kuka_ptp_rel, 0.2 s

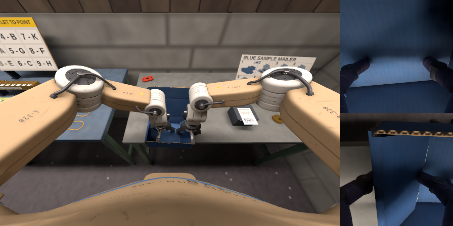R joints 81 6 -106 92 -73 -16 89, 353 -96 842, 10 0 -99, 5 100 0, 47, tips 0 -28 145, 0 35 146. L joints 82 -6 -117 79 -59 -16 77, 389 34 819, 23 -4 -97, 15 99 -1, 72, tips 0 44 146, 0 -44 147. Torso joints 552. Base. Head 0 54. Camera 88 0 1412, 58 0 -81, 0 -100 0

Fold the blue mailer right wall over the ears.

R: PTP_REL {A1 -0.55, A2 0.41, A3 -0.72, A4 -0.29, A5 0.97, A6 -0.47, A7 -0.74}
R: GRIP(32.1)
R: SET_thumb({thumb_x 0.0, thumb_y 3.5, thumb_z -0.2})
R: SET_index({index_x 0.0, index_y -3.6, index_z 0.4})
L: GRIP(75.7)
